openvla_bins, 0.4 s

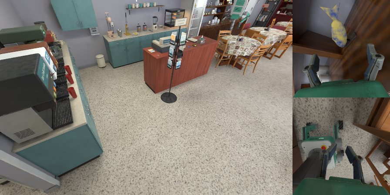R 3815 -2862 5104, 1 73 68, 49 59 -64, 28. L 3618 -3498 5398, -52 -35 78, 64 44 63, 116. Base. Camera 2044, -1 -73 -68

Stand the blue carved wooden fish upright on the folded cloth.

128 128 128 128 128 128 62 124 127 134 135 125 129 254 128 128 128
